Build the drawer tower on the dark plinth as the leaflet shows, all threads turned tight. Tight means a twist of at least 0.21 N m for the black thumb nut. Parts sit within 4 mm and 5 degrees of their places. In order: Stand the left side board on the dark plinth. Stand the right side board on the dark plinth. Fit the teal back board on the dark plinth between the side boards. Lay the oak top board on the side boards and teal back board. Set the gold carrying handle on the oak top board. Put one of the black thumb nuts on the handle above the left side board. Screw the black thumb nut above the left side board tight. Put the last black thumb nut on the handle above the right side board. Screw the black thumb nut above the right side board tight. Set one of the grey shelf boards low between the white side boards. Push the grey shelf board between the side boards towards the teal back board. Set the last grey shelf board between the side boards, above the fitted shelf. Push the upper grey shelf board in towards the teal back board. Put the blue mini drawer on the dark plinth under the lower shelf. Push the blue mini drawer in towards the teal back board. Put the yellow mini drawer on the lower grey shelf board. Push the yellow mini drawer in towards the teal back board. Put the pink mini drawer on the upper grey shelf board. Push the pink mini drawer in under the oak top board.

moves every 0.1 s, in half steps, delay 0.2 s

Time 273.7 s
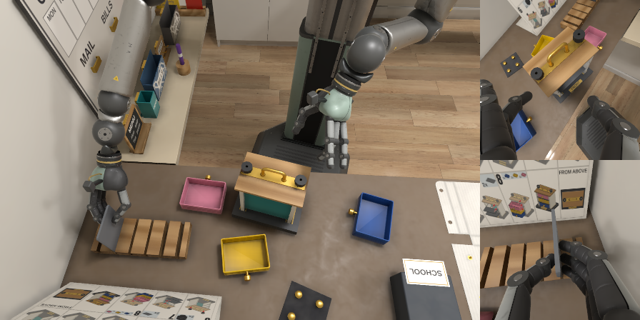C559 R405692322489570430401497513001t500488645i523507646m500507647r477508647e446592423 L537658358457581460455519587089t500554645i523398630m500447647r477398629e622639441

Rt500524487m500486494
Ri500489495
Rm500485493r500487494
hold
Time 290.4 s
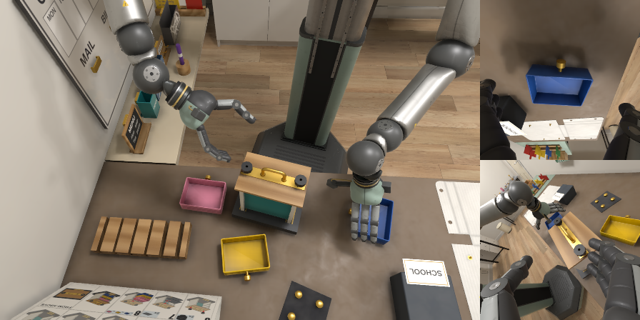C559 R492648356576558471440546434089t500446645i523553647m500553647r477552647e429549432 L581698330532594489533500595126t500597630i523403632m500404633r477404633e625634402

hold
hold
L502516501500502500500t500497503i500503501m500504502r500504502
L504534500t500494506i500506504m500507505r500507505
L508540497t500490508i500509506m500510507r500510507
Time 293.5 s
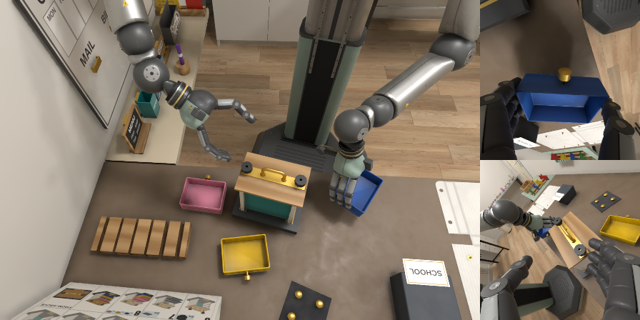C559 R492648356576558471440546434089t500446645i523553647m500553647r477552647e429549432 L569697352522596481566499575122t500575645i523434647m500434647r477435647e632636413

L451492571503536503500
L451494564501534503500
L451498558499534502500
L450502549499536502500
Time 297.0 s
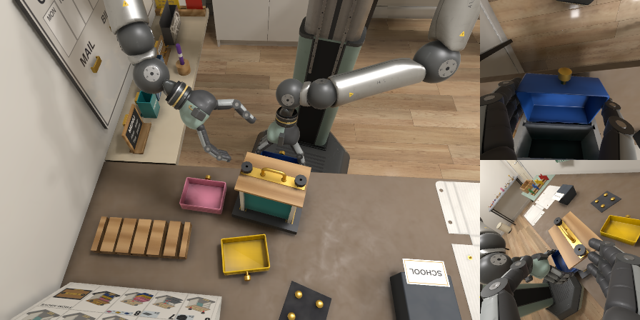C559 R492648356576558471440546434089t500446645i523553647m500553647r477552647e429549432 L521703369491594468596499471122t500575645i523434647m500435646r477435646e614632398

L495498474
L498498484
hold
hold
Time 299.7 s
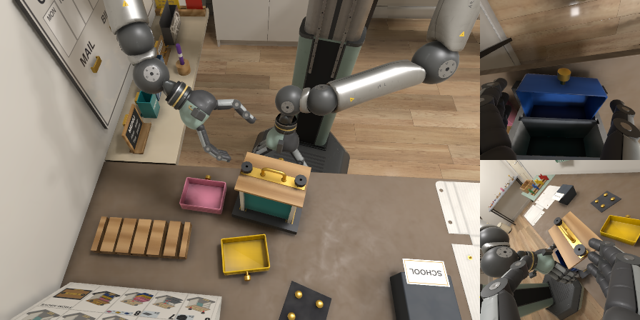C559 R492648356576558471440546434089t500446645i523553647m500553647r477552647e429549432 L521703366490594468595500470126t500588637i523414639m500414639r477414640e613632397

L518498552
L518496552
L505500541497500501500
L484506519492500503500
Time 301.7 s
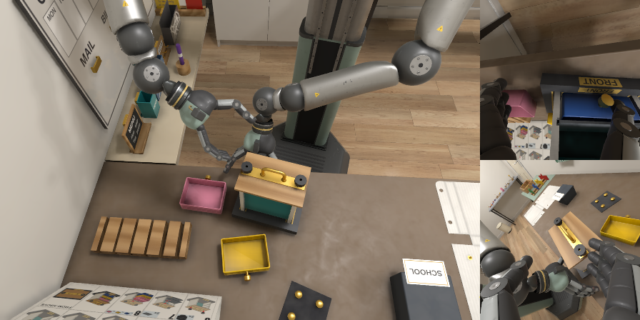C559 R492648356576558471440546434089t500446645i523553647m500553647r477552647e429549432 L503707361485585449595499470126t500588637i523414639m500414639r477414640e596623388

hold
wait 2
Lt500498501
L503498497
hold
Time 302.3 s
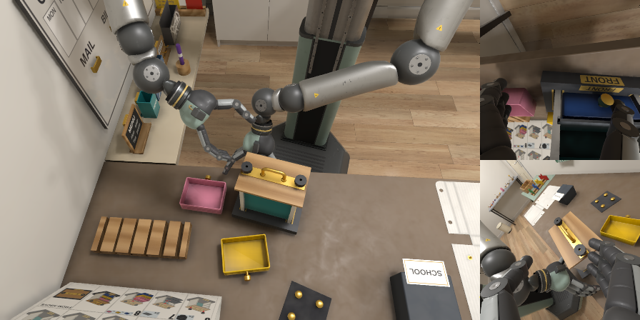C559 R492648356576558471440546434089t500446645i523553647m500553647r477552647e429549432 L502706360486585449596499471126t500588637i523414639m500414639r477414640e595623388

hold
Rt500499500r500501500 Lt500498501
Rt500491499i500508499m500508499r500509499
Rt500477496i500521497m500521497r500522496
Rt500462487i500538489m500538489r500540488
Rt500460481i500537485m500537485r500539484
Ri500525487m500525487r500525487
Ri500515490m500515490r500513491
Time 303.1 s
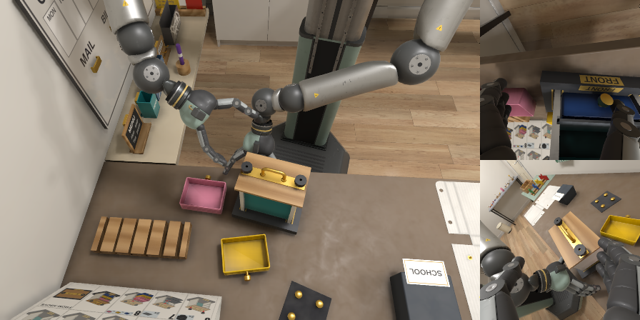C559 R492648356576558471440546434126t500420640i523581641m500581641r477583641e429549432 L502706360486585449596499471126t500588637i523414639m500414639r477414640e595623388

Rt500492493
Rt500495495
Rt500497497 Lt500497502
L503498499
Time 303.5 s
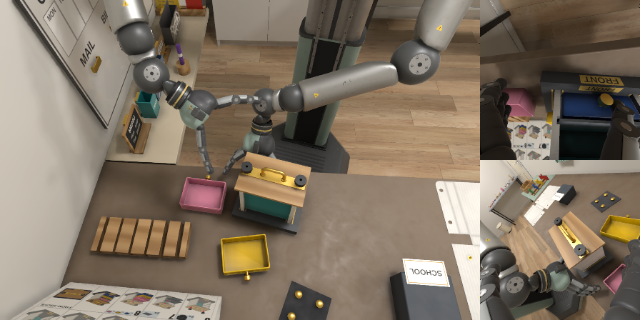C559 R492648356576558471440546434126t500401628i523601630m500601630r477601630e429549432 L502706360486585449596499471126t500588637i523414639m500414639r477414640e595623388

Rt500499499 L506498511
L509498525
L513500537t500499500
L514498540499500502500t500501499
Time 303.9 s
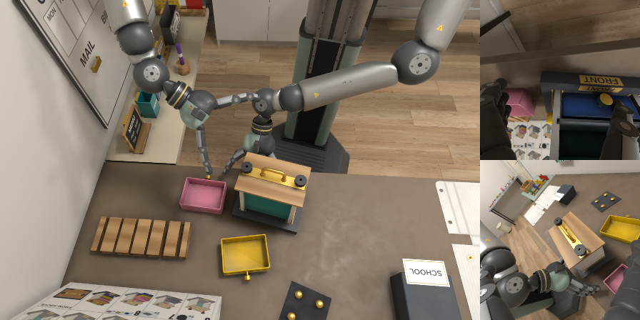C559 R492648356576558471440546434126t500398625i523602629m500602629r477602629e429549432 L503706361485585449596499471126t500587638i523414639m500414639r477414640e595623388

L514496531502496512500t500502499
L512494518503492519500
L515492512505488526500
L516488513507486531500e544494481
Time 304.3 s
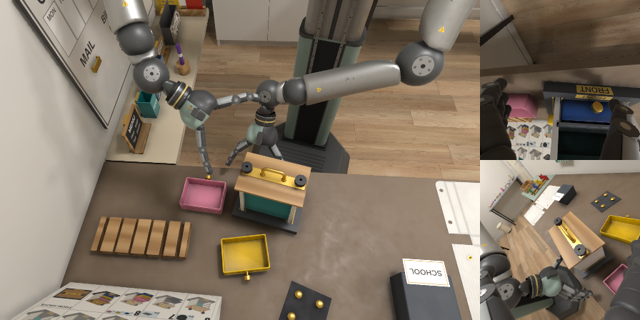C559 R492648356576558471440546434126t500398625i523602629m500602629r477602629e429549432 L505706369482584450596505473126t500587638i523414639m500414639r477414640e601624387

L520484514508486533500e551494479
L522482515510486534500e554496483
L524482516511486532500e555496487
L525480512511488532500e553496491
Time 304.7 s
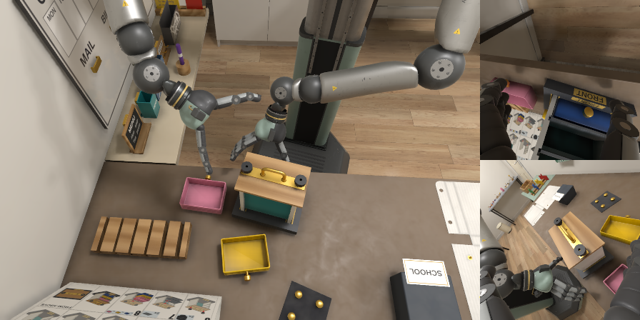C559 R492648356576558471440546434126t500398625i523602629m500602629r477602629e429549432 L508704371469582452595525482126t500588638i523414639m500414639r477414640e609624384

L525480512513488533500e556496494
L526480510513488533500
L527480508515488532500
L528480507516488530500
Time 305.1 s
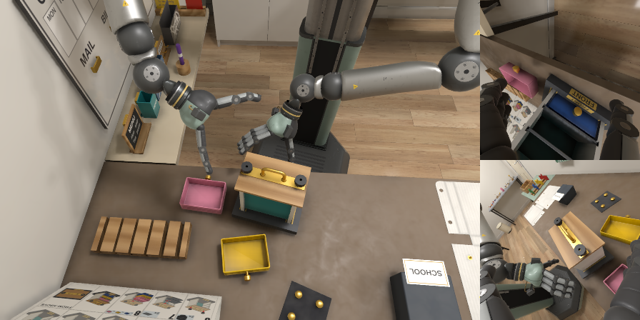C559 R492648356576558471440546434126t500398625i523602629m500602629r477602629e429549432 L513700374454577455587549495126t500588638i523414639m500414639r477414640e621623382

L528480505518488531500
L528480505518490531500
L531478504518490531500
L531478504520490531500e554486504
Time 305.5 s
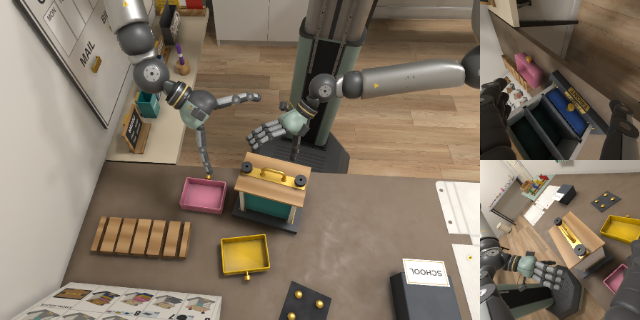C559 R492648356576558471440546434126t500398625i523602629m500602629r477602629e429549432 L519695376439569461571569512126t500588638i523414639m500414639r477414640e638622384

L531480504521492530500
L530480501521494528500
L532478502523494528500
L533478502523494528500
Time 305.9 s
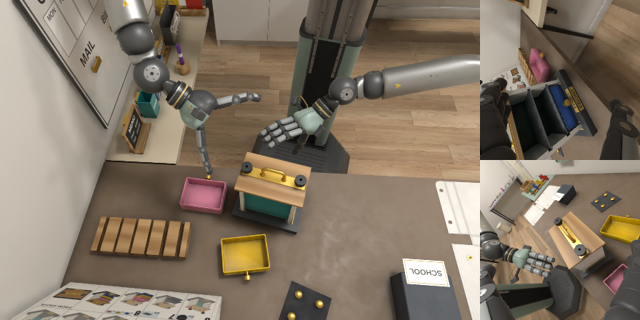C559 R492648356576558471440546434126t500398625i523602629m500602629r477602629e429549432 L525690376427560466553580528126t500588638i523414639m500414639r477414640e650619386

L533480502525494529500
L532480502526496527500
L533480502526498525500
L534478501526498525500
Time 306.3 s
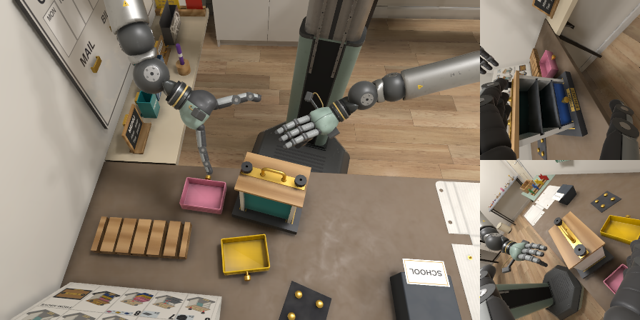C559 R493648356576558471440546434126t500398625i523602629m500602629r477602629e429549432 L531685377417549473534582546126t500588638i523414639m500414639r477414640e660615388

L535478503526498525500
L536478506527498524500e529478503
L538478506527500524500
L538478506529502524500
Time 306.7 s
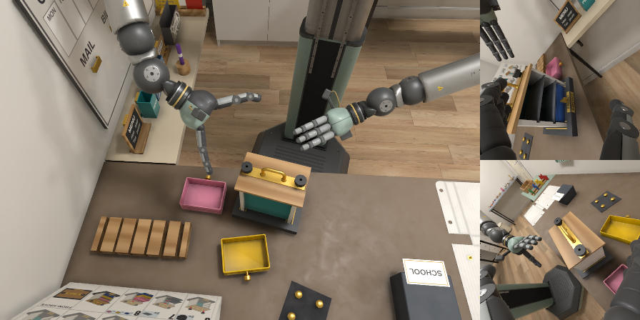C559 R493648356576558471440546434126t500398625i523602629m500602629r477602629e429549432 L539681377409537480518576563126t500588638i523414639m500414639r477414640e668610390

L539480509530502523500
L538478508528502522500
L537478510528504522500
L536478512527506519500
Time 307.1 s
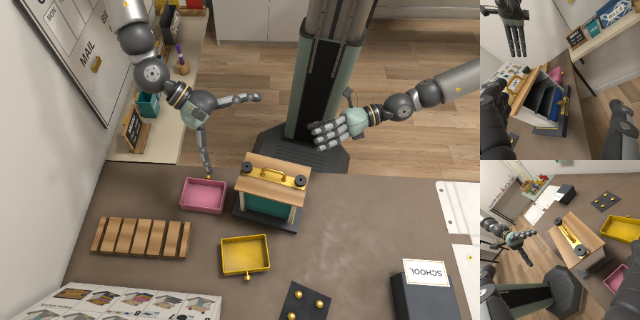C559 R493648356576558471440546434126t500398625i523602629m500602629r477602629e429549432 L547676379404525488506562578126t500588638i523414639m500414639r477414640e674606392

L532480511522504515500
L527484508517502511500
L515490506510502508500
hold
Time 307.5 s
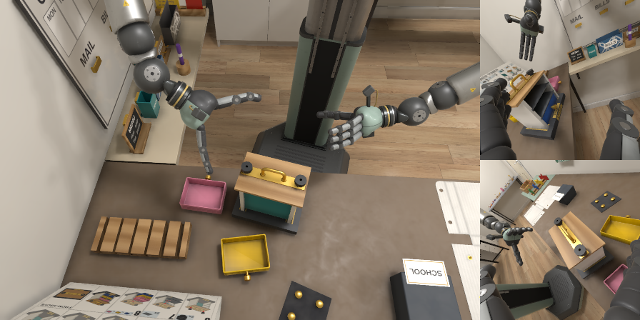C559 R493648356576558471440546434126t500398625i523602629m500602629r477602629e429549432 L554671381401514494502547588126t500588638i523414639m500414639r477414640e678603394

hold
hold
hold
hold
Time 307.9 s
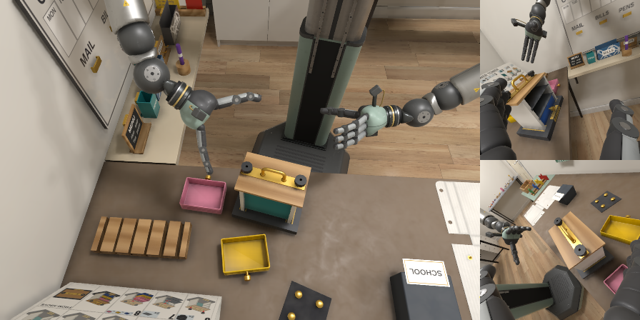C559 R493648356576558471440546434126t500398625i523602629m500602629r477602629e429549432 L555670381401512496501544590126t500588638i523414639m500414639r477414640e678603394

L499500502
hold
hold
L499498502
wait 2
B502501504
B509505517
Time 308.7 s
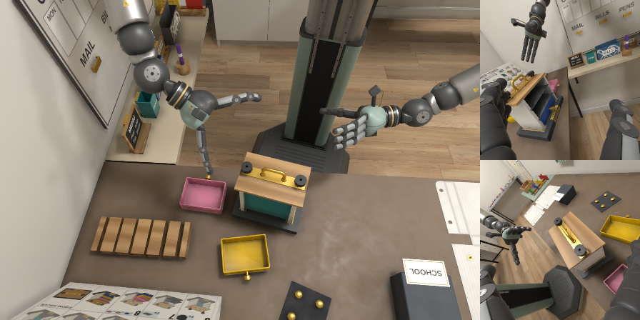C559 R493648356576558471440546434126t500398625i523602629m500602629r477602629e429549432 L555670381401512496501544590126t500588638i523414639m500414639r477414640e678603394

L502500501 B518510534
B526514549
R508502490502498501500 B531517559
B534519564
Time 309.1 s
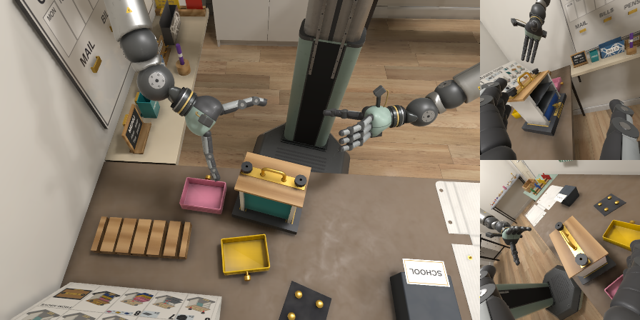C559 R501648346578557476445545430126t500398625i523602629m500602629r477602629e435549411 L562670376401512488495545589126t500588638i523414639m500414639r477414640e686603397

B532519561
B528516554
B520512541
B512507525
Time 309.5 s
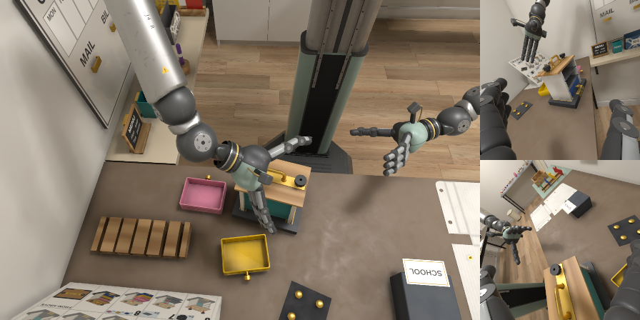C559 R530649318581558492460546421126t500398625i523602629m500602629r477602629e451549372 L584671358405512470478544587126t500588638i523414639m500414639r477414640e701603404

hold
hold
hold
hold
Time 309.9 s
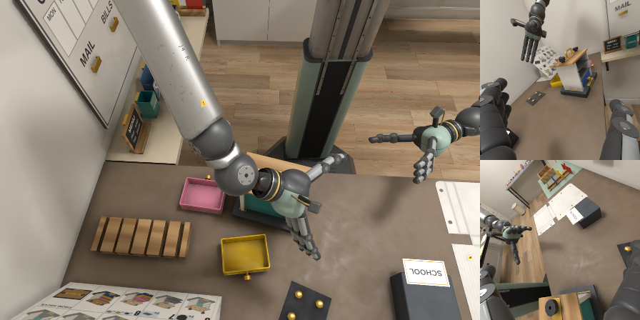C559 R541648312581558497465546418126t500398625i523602629m500602629r477602629e456548364 L592670355407511465473544585126t500588638i523414639m500414639r477414640e704603407

hold
hold
hold
hold
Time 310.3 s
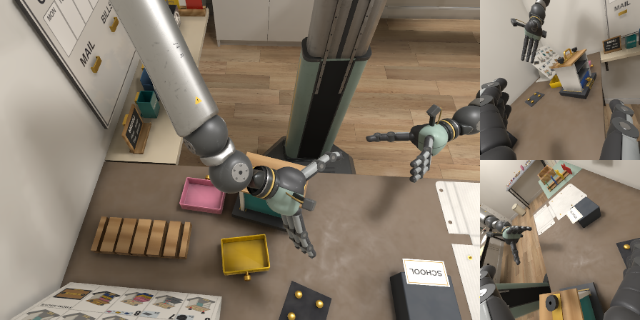C559 R540648312582558497465546419126t500398625i523602629m500602629r477602629e456549364 L591670355407512465473544585126t500588638i523414639m500414639r477414640e704603406

hold
hold
R491506494505504509500t500502502i500497502m500497502r500497501e504502495
R484516487512510518500t500500501i500499500m500499500r500500499e503500497
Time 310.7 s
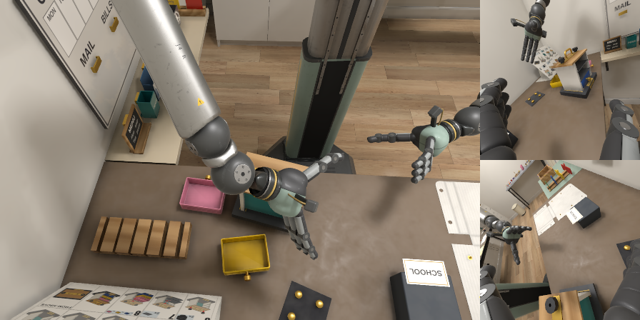C559 R540648312582558497465546419126t500398625i523602629m500602629r477602629e456549364 L591670355407512465473544585126t500588638i523414639m500414639r477414640e704603406

R471530480516512524500t500505504i500498502m500498502r500498501e505508493
R459540473518514526500t500501501i500499501m500499501r500499501
R450546469518516526500t500502501e520512478
R447550471517518528500t500507505i500495503m500495503r500496503e521518478
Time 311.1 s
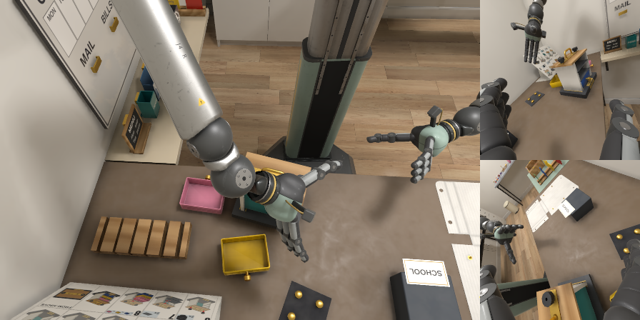C559 R535654308573568497453548426126t500400627i523600630m500600630r477600630e458550362 L591670355407512465473544586126t500588638i523414639m500414639r477414640e704603406

R444550474514520529500t500501501i500499500m500499500r500499501e525512475
R446548474514520529500t500500501
R447548477512520529500t500507505i500497502m500497502r500496502
R448550479512522529500t500500501i500499500m500499500r500500499e530524478
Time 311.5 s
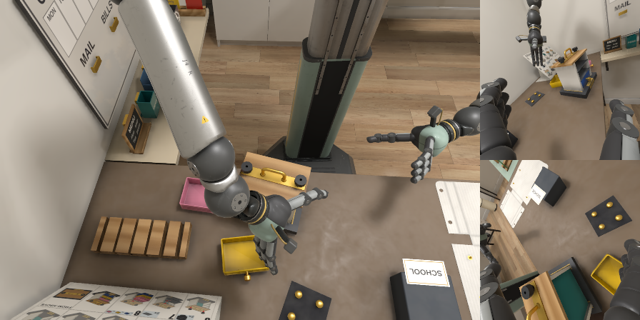C559 R523665301557582498433544440126t500403629i523597632m500597632r477598632e463552357 L591670355407512465473544585126t500588638i523414639m500414639r477414640e704603406

R450548480511522528500r500499500e531528476
R453546482510522530500t500497498i500501499m500501499r500501499e538526474
R456546485507522531500e537530476
R459546488508522529500e538540480
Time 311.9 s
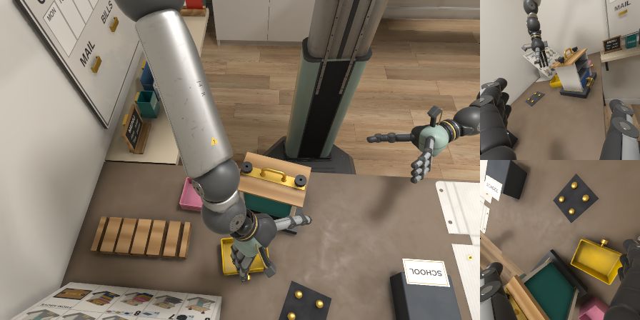C559 R512675297541591499419536454126t500403631i523595633m500595633r477596632e468556354 L591671355407512465473544586126t500588638i523414639m500414639r477414640e704603406

R463546490506524528500
R471546493504524527500
R478542496502520527500
R484536496502518522500e541542488
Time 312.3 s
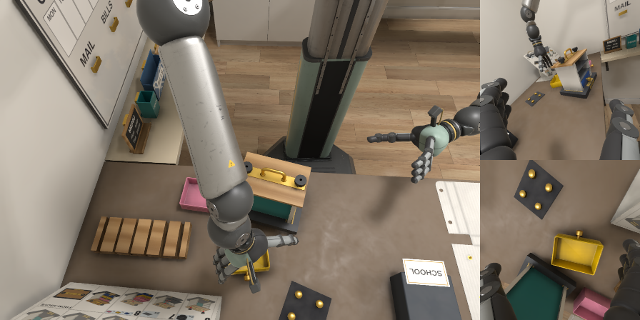C559 R502688293517598499405517474126t500403630i523595633m500595633r477596632e478565348 L591670355407512465473544585126t500588638i523414639m500414639r477414640e704603406

R493530497502514518500e536540495
R496524500501510513500
R497512501
hold
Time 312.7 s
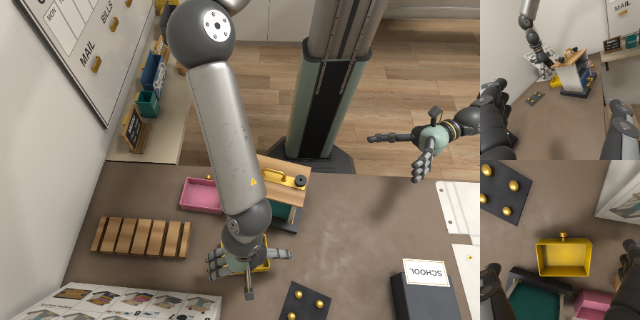C559 R499696292502600500401502487126t500402630i523595633m500595633r477596632e485573346 L591670355407512465473544586126t500588638i523414639m500414639r477414640e704603406

hold
hold
hold
hold
hold
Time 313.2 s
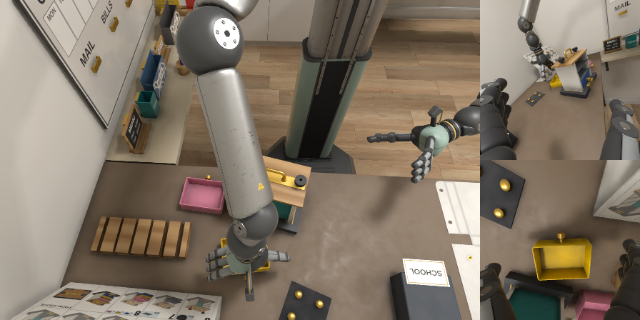C559 R498697292500600500401500488126t500402630i523595633m500595633r477596632e486573346 L591670355407512465473544586126t500588638i523414639m500414639r477414640e704603406

R497516507499504502500t500505504i500496502m500496502r500496502
R495534513t500508506i500493505m500493505r500492505
R495544513498504499500t500511508i500490507m500490507r500490507
R497544507t500512509i500489508m500489508r500489508
R500536504t500511508i500488508m500488508r500489508
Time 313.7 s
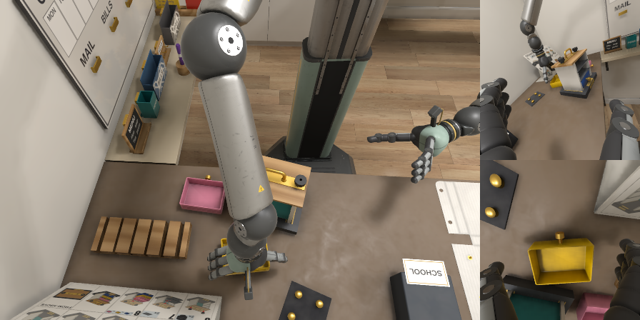C559 R498704294500600500400500490126t500409634i523589637m500589637r477589637e487578347 L591670355407512465473544585126t500588638i523414639m500414639r477414640e704603406

R501524503500500500500t500511507i500488507m500488507r500488507
R501512503t500511506i500488505m500488505r500488505
Rt500512504i500488503m500488503r500488503
Rt500510502i500490501m500490501r500490501
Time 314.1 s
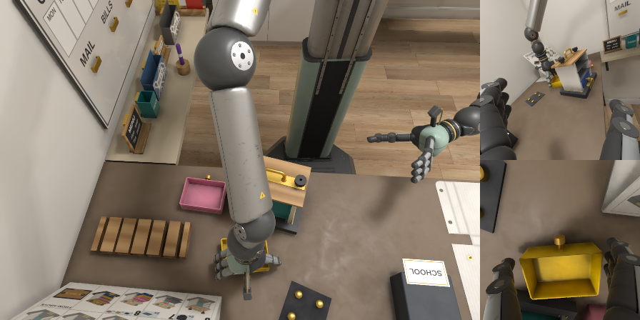C559 R498710294500600500400500491126t500421643i523575646m500575646r477576645e491583348 L591670355407512465473544586126t500588638i523414639m500414639r477414640e704603406

Ri500495500m500495500
Rt500493498i500496500m500501500r500501500
Rt500498500i500499500m500497501r500496501
Rt500510505i500494502m500491503r500491503
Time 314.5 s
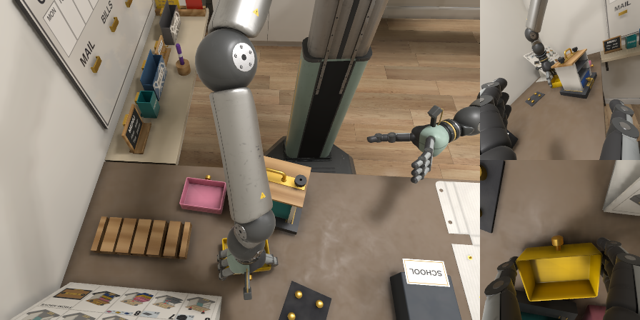C559 R498710294500600500400500491124t500427644i523566647m500569646r477569646e491584348 L591670355407512465473544585126t500588638i523414639m500414639r477414640e704603406

Rt500528508i500485502m500481502r500481502
Rt500530508i500484502m500481502r500481502
Rm500481502r500480502
Rm500480503
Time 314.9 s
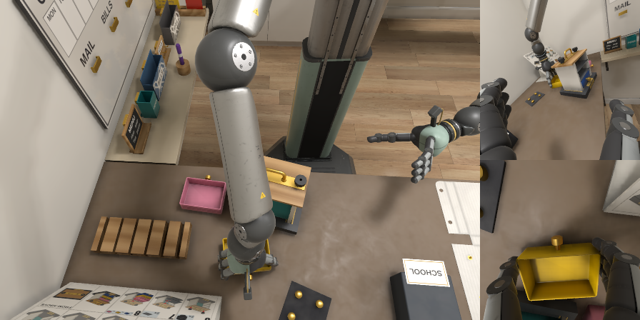C559 R498710294500600500400500491122t500427646i523553649m500567646r477567646e491583348 L591670355407511465473544585126t500588638i523414639m500414639r477414640e704603406

Rt500526506r500479503
R499496502
R497480501
R499458502
R507440498 L499498502
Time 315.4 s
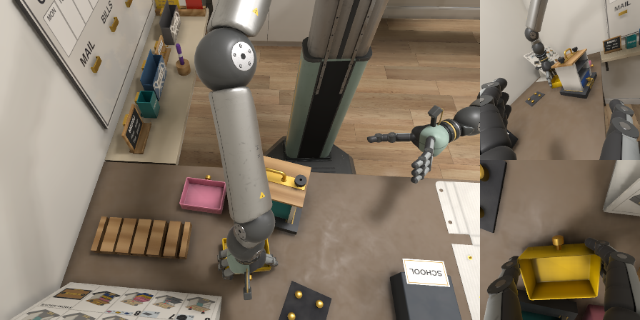C559 R498709294501600500400501491122t500427646i523548649m500568646r477568646e490582348 L591670355407511465473544586126t500588638i523414639m500414639r477414640e704603406

R517428496
R532418489t500525506m500478503r500477503
R544412485
R555410487
